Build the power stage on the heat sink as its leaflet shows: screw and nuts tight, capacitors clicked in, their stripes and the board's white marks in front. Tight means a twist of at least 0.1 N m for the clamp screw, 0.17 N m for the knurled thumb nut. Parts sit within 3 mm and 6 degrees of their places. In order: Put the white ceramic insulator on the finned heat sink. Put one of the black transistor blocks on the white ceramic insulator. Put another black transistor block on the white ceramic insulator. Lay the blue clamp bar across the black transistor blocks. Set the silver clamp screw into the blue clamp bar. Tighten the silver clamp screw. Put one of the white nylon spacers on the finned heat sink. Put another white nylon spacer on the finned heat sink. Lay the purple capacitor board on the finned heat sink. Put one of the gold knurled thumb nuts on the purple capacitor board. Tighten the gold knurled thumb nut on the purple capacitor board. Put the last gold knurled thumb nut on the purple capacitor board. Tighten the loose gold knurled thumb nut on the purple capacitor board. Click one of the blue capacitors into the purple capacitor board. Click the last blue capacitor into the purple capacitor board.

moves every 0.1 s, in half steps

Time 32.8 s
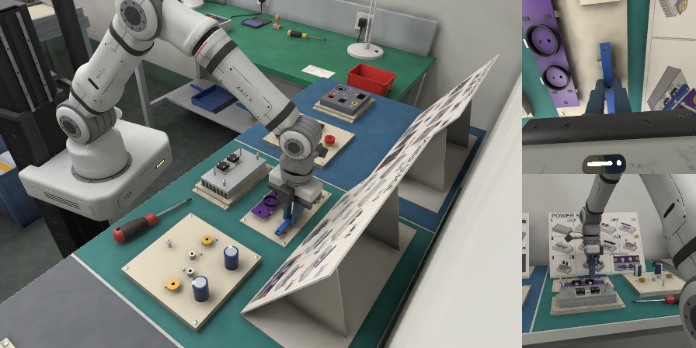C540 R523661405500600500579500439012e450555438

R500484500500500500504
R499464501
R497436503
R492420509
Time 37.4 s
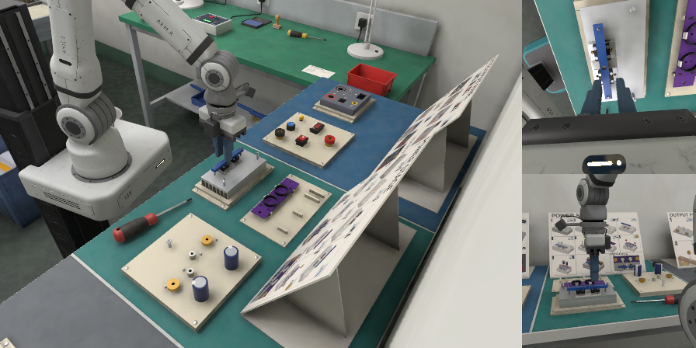C540 R481645441500600500576500435022e408533461

R448496384500540500500
R446500376500546500500
R444502374499550501500
R441500374499550501500
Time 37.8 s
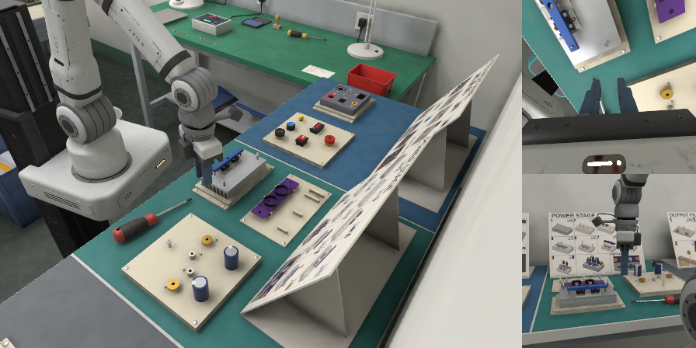C540 R470644417501600501553501415023e406533456

R444500374499548501500
R444502377499544501500
R450506386499540501500
R459520408499532501500
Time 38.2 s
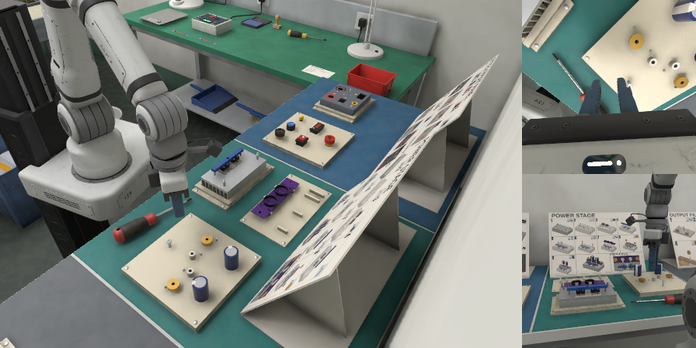C540 R460645393501600501525501403023e407534448

R471532435499522501500
R484540468
R494538489
R500524500497500500500
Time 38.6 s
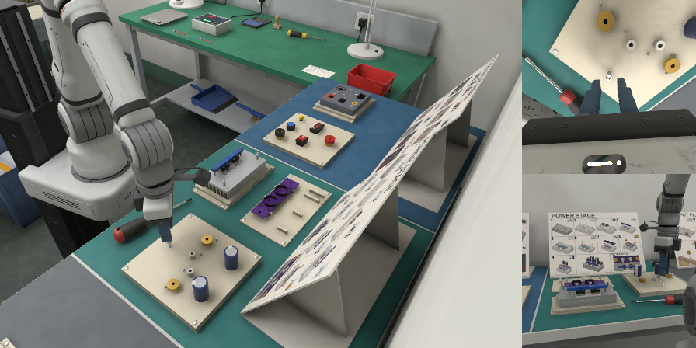C540 R456652384500600501515501401023e410536441

R500510500
hold
hold
hold
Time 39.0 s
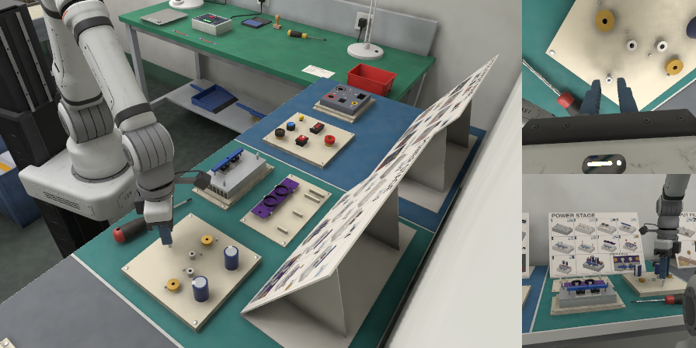C540 R456653384500600500515500401023e411536441

R500508500
R500518500
R500524500
R500522500
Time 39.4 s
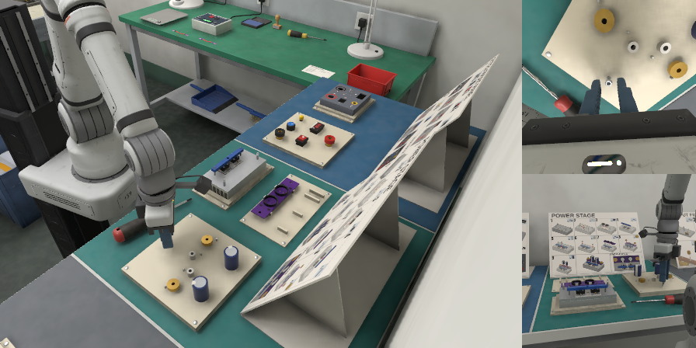C540 R456656384500600500515500401023e412537439

R500514500
hold
R500502500
R499500501500500500484
hold
R500500500
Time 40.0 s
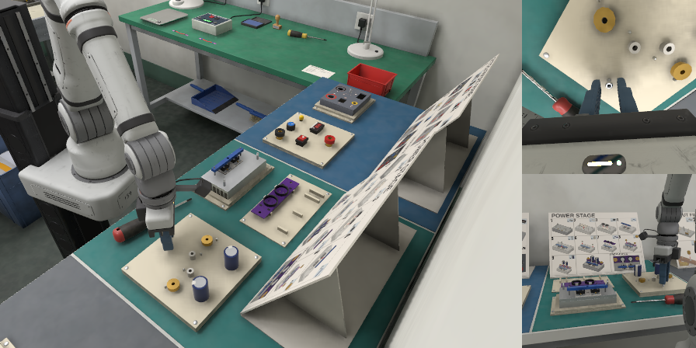C540 R456658384500600500515500401023e412537438

hold
hold
hold
hold
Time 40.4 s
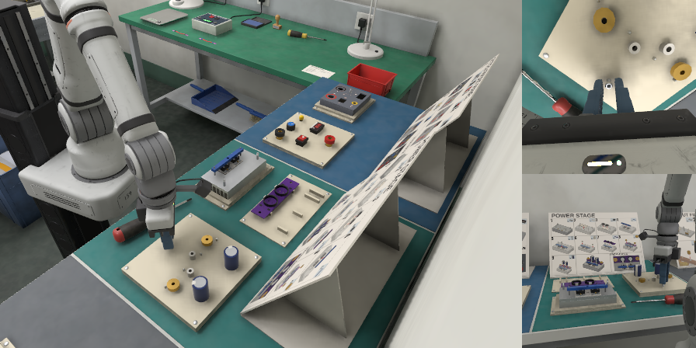C540 R456658384500600500515500401012e413537438

hold
hold
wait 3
R500482500
R500460500
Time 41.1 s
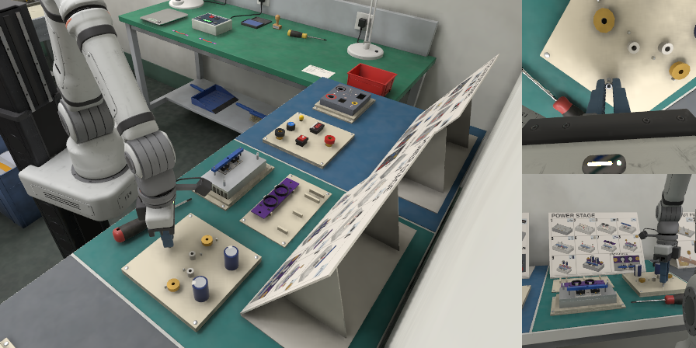C540 R456657384500600500515500401010e412537438

R501428501500498500500
R504412510500490500500
R514418531500464500500
R524440555501438501500
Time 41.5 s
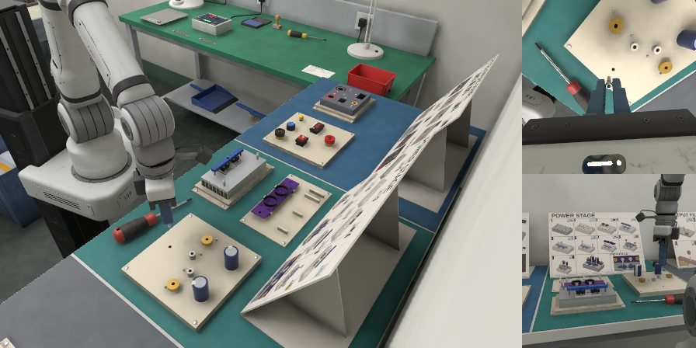C540 R457640388500600500530500405010e406534447

R533470572501418501500
R537488579500410500500
R536500580501406499500
R534500579501404499500
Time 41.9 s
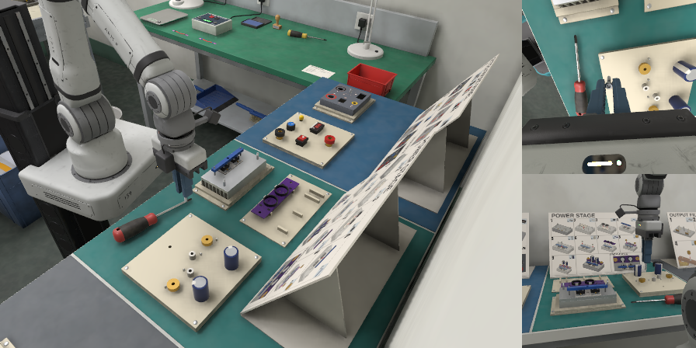C540 R464638404500600500580500441010e404533455

R533500575501404499500
R533500572501404499500
R531500571501404499500
R531500571500404500500
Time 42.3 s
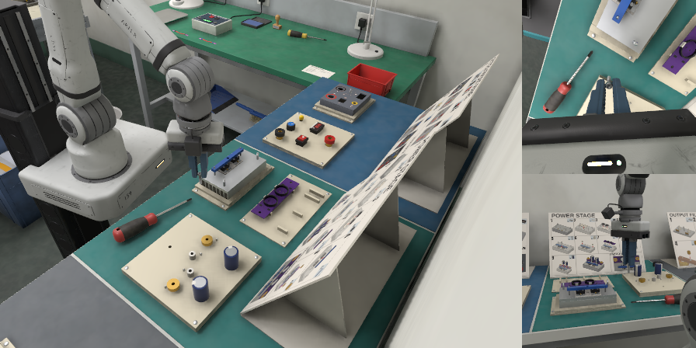C540 R471638418500600500600500504010e402532459

R531500573500404500500
R534500576501404499500
R536500578503404500500
R539500580503406500500
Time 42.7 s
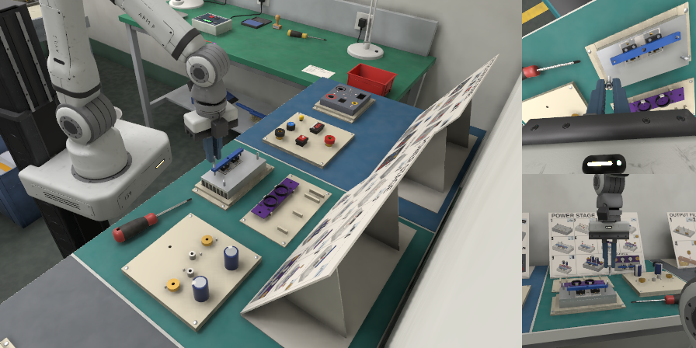C540 R477638434499600499576501565010e403532461

R537502582501414499500
R536506578501426499500
R524516555501450499500
R514524528501472499500
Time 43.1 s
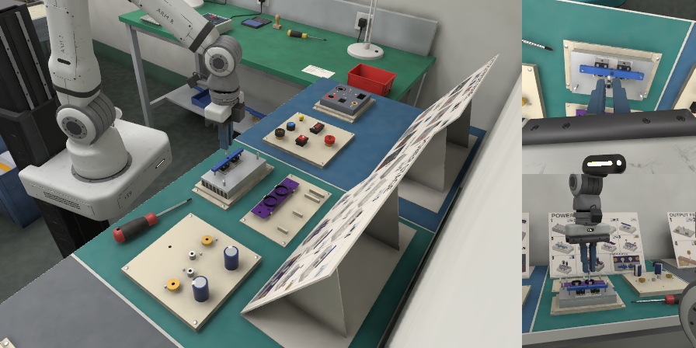C540 R483639447500600499542501591010e406532462

R504520510
R500508503
R500502500500500500500
hold
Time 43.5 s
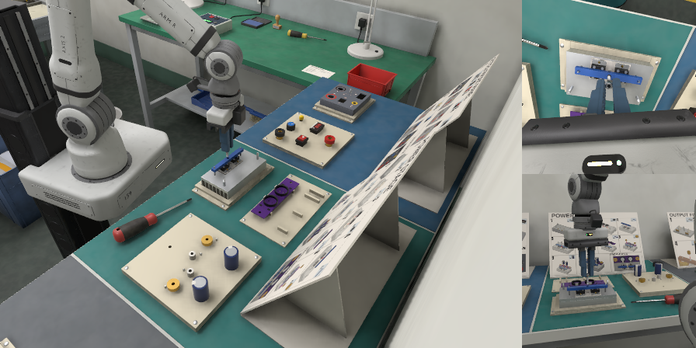C540 R483642448500600500537500593010e407532462

hold
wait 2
R501500501
R501502501
R501506501
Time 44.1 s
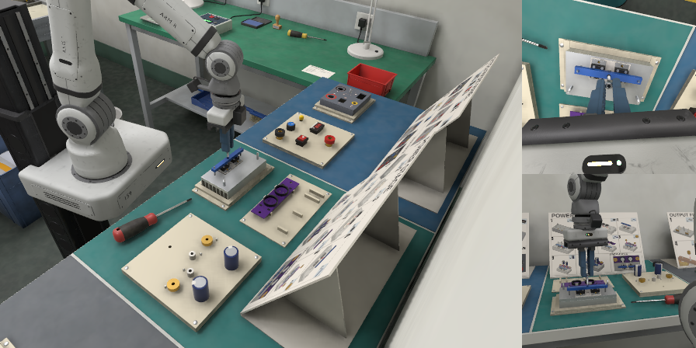C540 R484642448500600500537500593010e408533462

R500510500
R500512500
R499512499
R499512499
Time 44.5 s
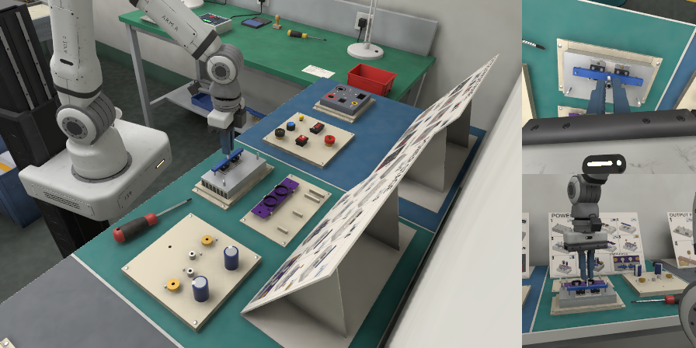C540 R484644448500600500537500593010e409533462

R500512500
R500512500
R500512500
R500512500
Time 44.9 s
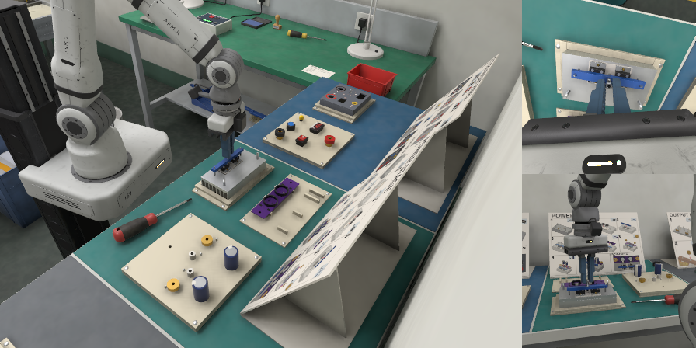C540 R484647448500600500537500593010e411533462

R500512500
R500512500
R500510500
R500506500
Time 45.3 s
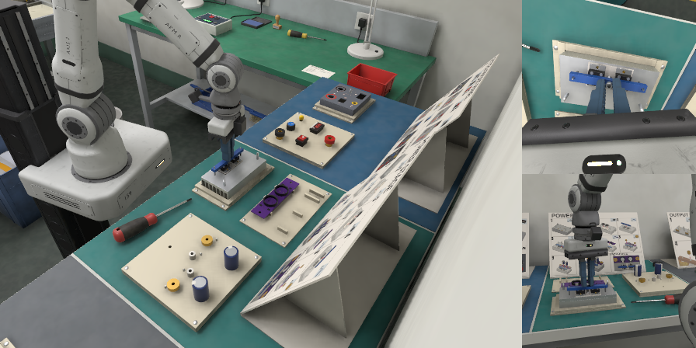C540 R484649448500600500537500593010e412533461

hold
hold
R500502500500546500497
R499500501500594500497
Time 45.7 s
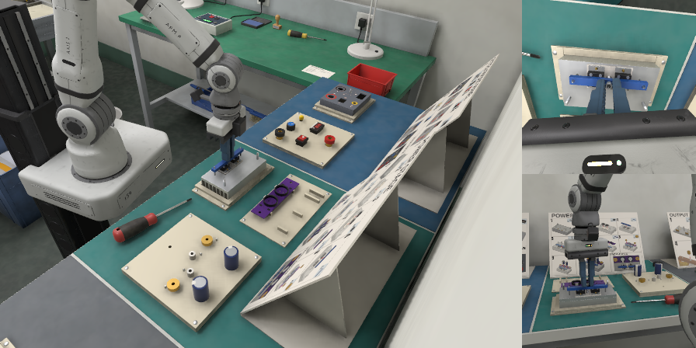C540 R484649448500600500554500584010e412533461

R499500501500620500497
R499500501500622500497
R499500501500622500497
R500500500500624500497
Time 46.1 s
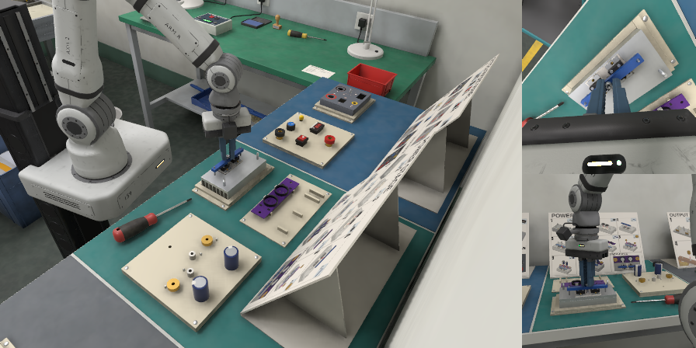C540 R484649448500600500599500516010e412533461

R500500500500622500497
R500500500500622500497
R501500501500622500497
R501500501500622500497
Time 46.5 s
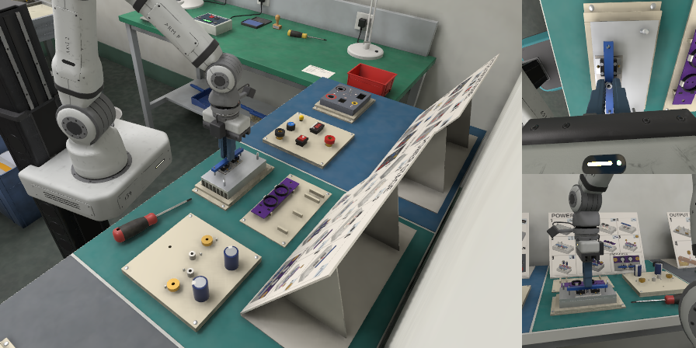C540 R483649448500600500577500436010e412533461

R501500501500622500500
R500500500500622500500
R500500500500622500500
R500500500500622500500
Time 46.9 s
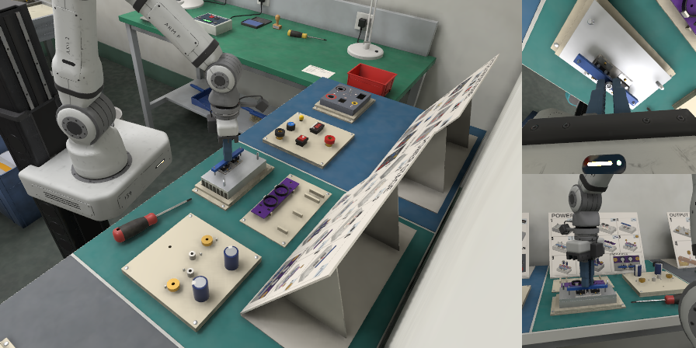C540 R483649448501600500504500400010e412533461

R500500500500622500500
R500500500500622500497
R501500499500622500500
R501500499501622501500
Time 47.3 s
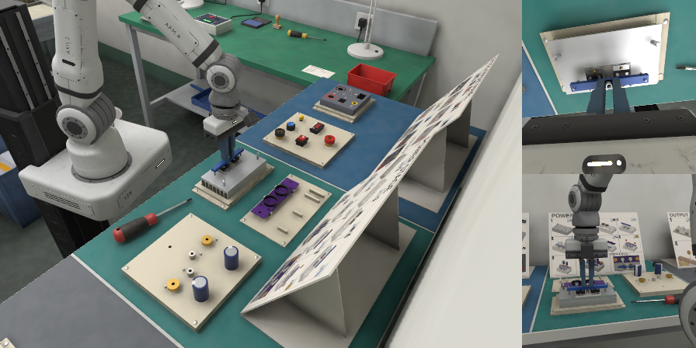C540 R483649448500600500428500431010e412533461

R501500499501622501500
R500500500499622501500
R500500500497620500500
R500500500499620501500
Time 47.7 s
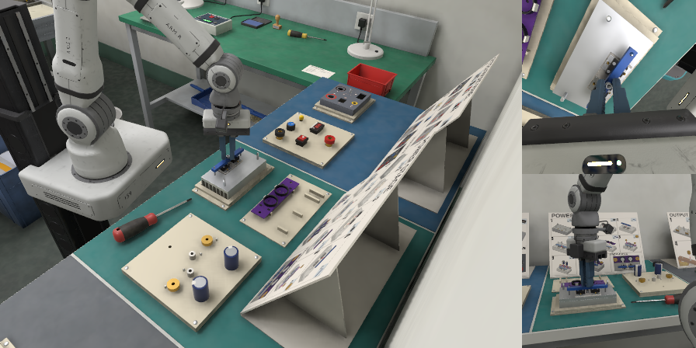C540 R484649448500600500400500507010e412533461

R500500500500622500500
R500500500500622500500
R499500499500622500500
R499500499500622500500
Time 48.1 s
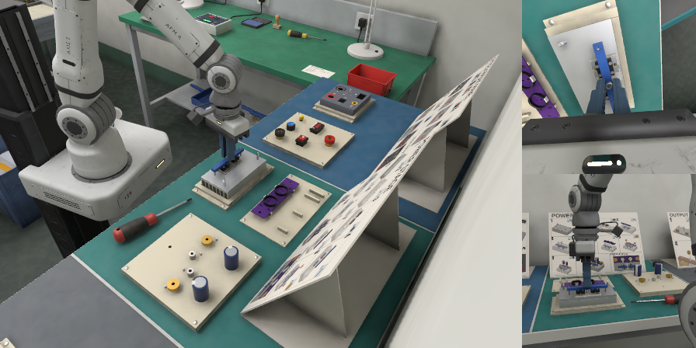C540 R484649448500600501439500579010e412533461

R499500499499622501500
R499500499499614501510
R500500500499576501508
hold
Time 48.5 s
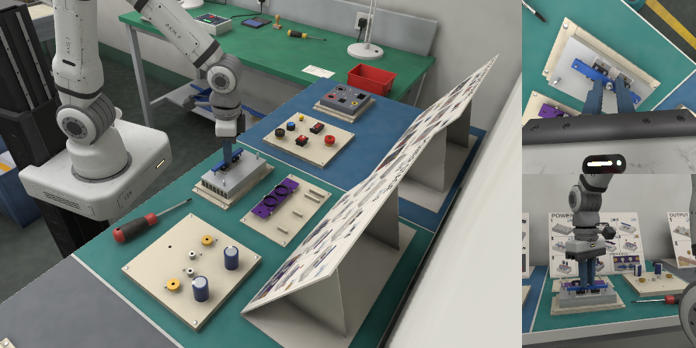C540 R484650448500600500498500600018e412533461

hold
R500498500500492500500
R500496500500454500500
R500496500500410500500
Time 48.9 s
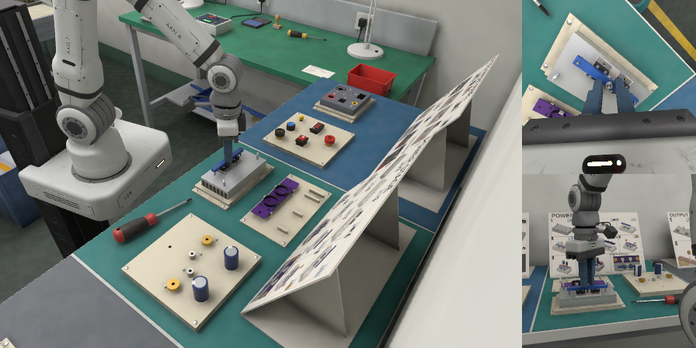C540 R484649448500600500481500598018e412533461

R500498500501384499500
R500498500501378499500
R500500500501378499500
R500500500500378500500
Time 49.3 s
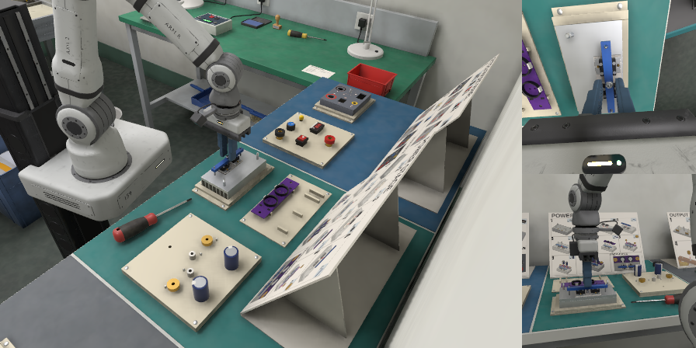C540 R484649448500600500414500551018e412533461

R500500500500378500500
R500500500500378500500
R499500501500378500500
R500500500500378500500
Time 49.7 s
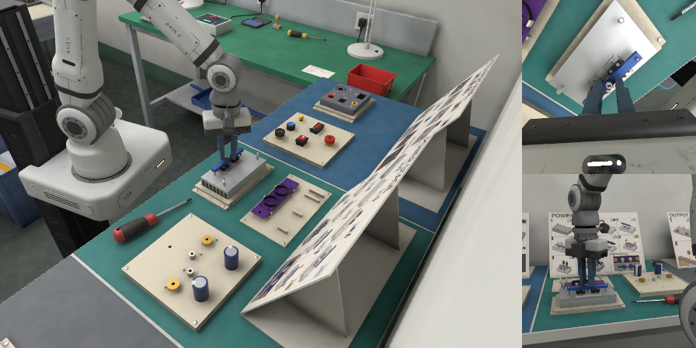C540 R484649448500600500402500480018e412533461

R500500500500378500500
R500500500501378501500
R500500500501378501500
R500498500501378499500
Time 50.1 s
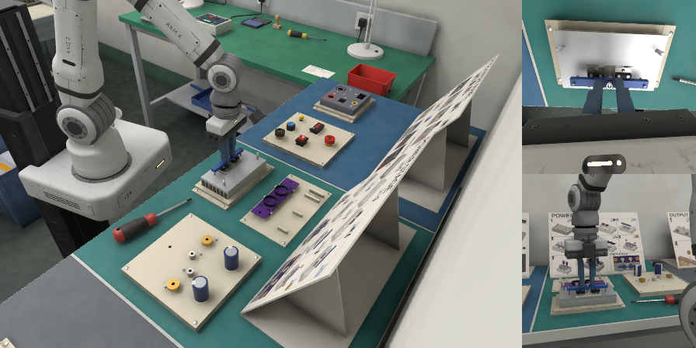C540 R484649448500600500459500409018e412533461

R499498499501378499500
R499500499500378500500
R500500500500378500500
R501500501500380500500
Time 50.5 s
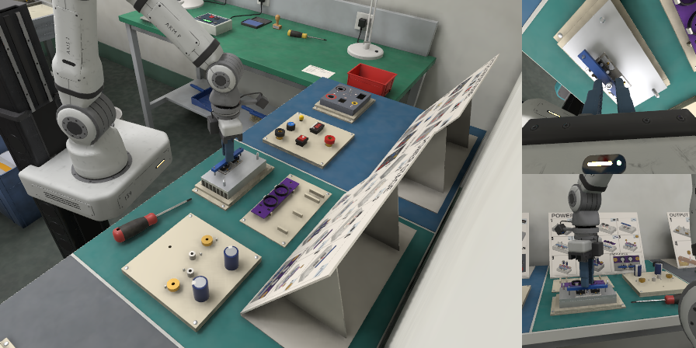C540 R484649448500600500541500409018e412533461

R500498500501380499500
R500500500500378500500
R500500500500378500500
R499500501500378500500
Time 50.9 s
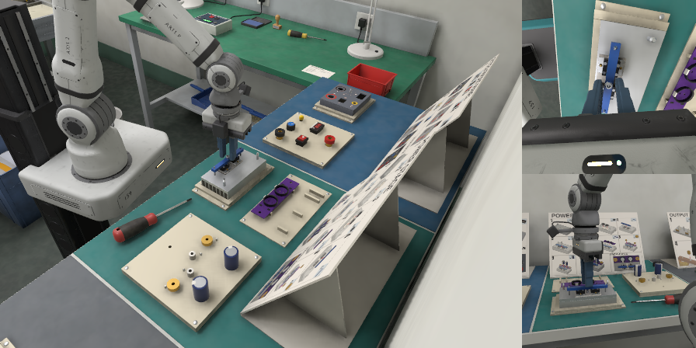C540 R484649448500600500595500470018e412533461

R500500500501378499500
R500500500501378499500
R500500500500378500500
R500500500500378500500
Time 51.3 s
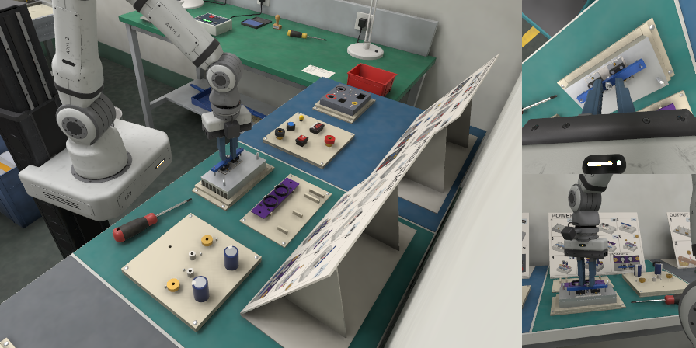C540 R484649448500600500586500551018e412533461

R500500500500378500500
R499502499501386499488
R500502500501426499500
R500500500500468500500
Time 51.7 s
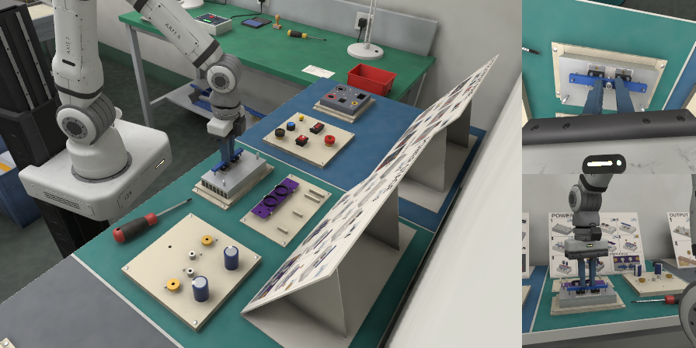C540 R484649448500600500538500592012e412533461

hold
R500498500500500500500
hold
hold
R500498500500500500504
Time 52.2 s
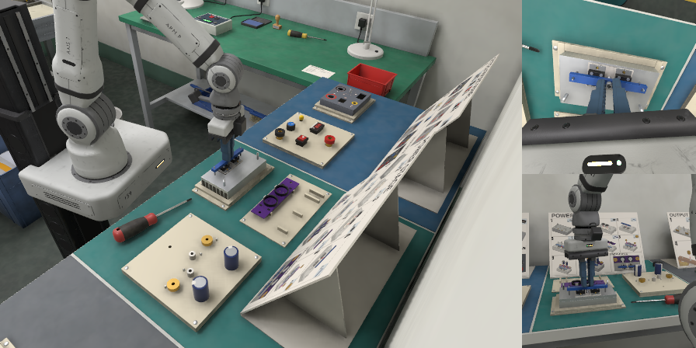C540 R484649448500600500537500593010e412533461

hold
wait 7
R500496500500548500500
R500496500500594500500
R500498500500620500500
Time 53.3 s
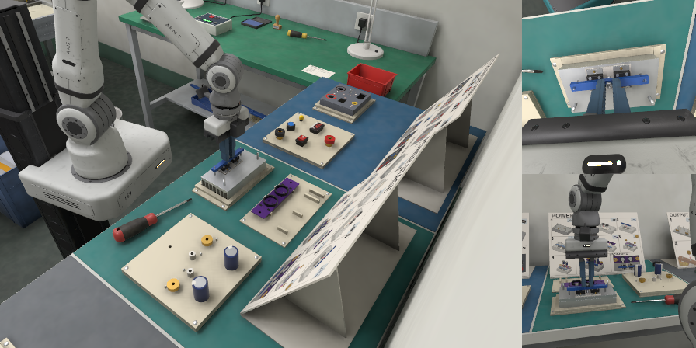C540 R484649448500600500571500571010e412533461

R500498500499622501500
R500498500499622501500
R500498500499622501500
R500498500499622499500
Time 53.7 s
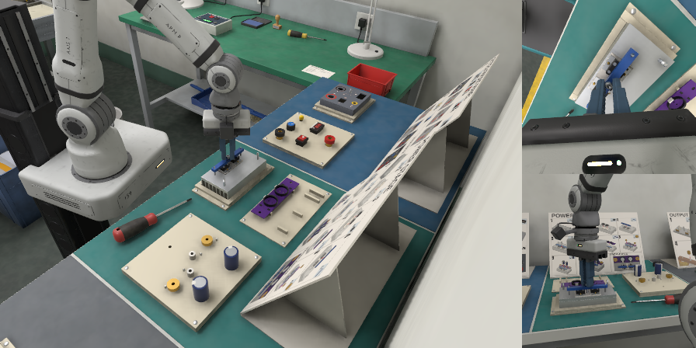C540 R484649448500600500600500494010e412533461

R500498500500622500500
R500498500500622500500
R500498500500622500500
R500498500499622501500
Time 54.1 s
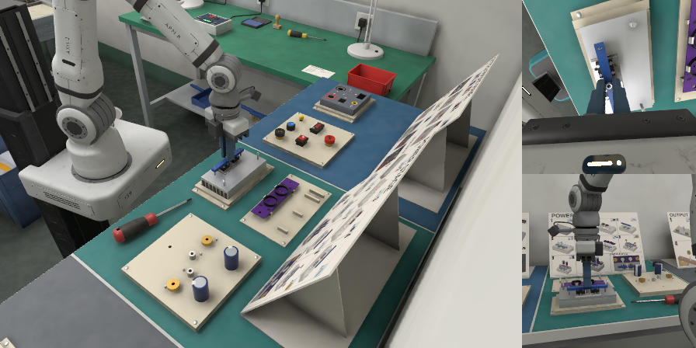C540 R484649448501600500562500421010e412533461

R500498500499622501500
R500498500500622500500
R500498500500620500500
R500498500500622500500
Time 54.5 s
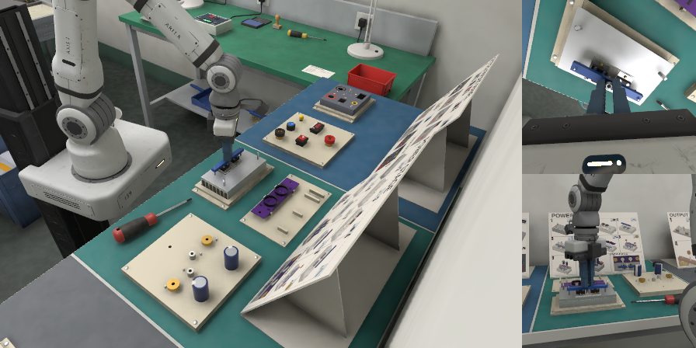C540 R484649448500600500493500400010e412533461

R500498500500622500500
R500498500500622500500
R500498500500622500500
R500498500499622501500
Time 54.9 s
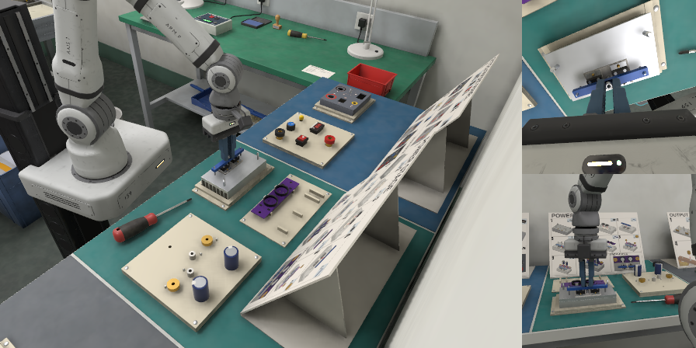C540 R484649448500600500415500448010e412533461

R500498500499622501500
R500498500500622500500
R500498500500622500500
R500498500500622500500
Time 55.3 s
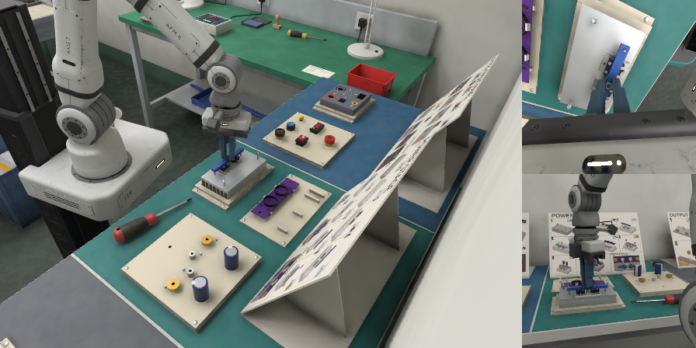C540 R484649448500600500402500519010e412533461

R500498500499622501500
R500498500499622501500
R500498500499620501500
R500498500499620499500
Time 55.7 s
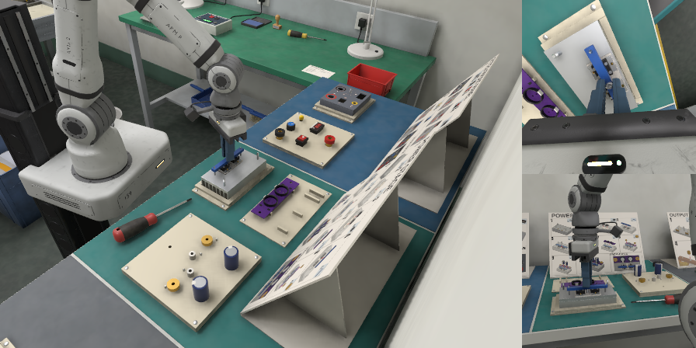C540 R484649448499600500457499590010e413534461

R500498500499614499510
R500498500500576500508
R500498500500532500500
hold
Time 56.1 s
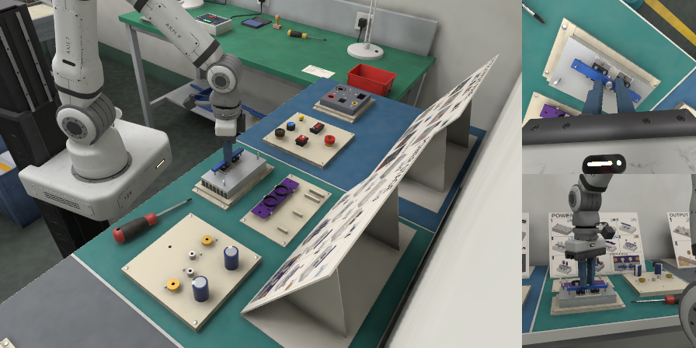C540 R484649448500600500500500600018e412533461

R497500500500492500500
R500498500500452500500
R500496500500410500500
R500496500500384500500
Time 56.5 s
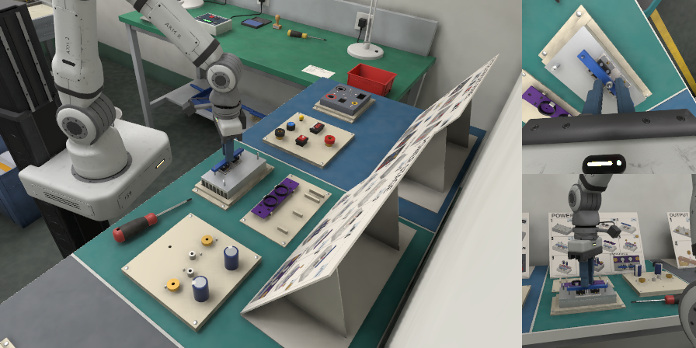C540 R484649448500600500461500592018e412533461

R500498500500378500500
R500500500500378500500
R500500500500378500500
R499500501500378500500
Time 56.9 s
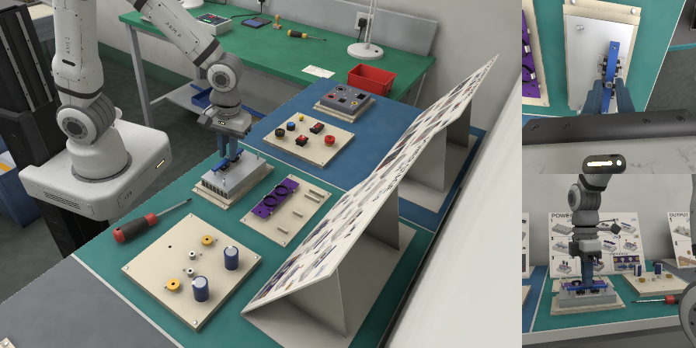C540 R484649448500600500409500542018e412533461

R500500500503378500500
R500500500503378500500
R500500500500378500500
R500498500500378500500
